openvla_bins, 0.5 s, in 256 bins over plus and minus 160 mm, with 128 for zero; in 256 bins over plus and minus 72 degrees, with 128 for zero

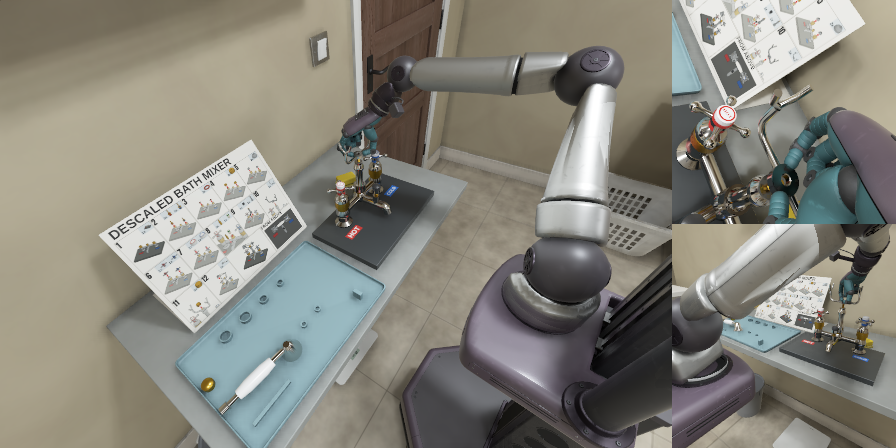R 61 -187 868, 8 70 71, -100 6 6, 12, tips 17 28 107, 17 65 108, 6 45 63, -10 42 56, -22 41 51. Base. Camera 1504, -9 -70 -71

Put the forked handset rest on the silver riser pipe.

129 136 136 128 128 127 0 128 128 128 128 128 128 128 128 128 128 128 128 128 128 128 128 128 128
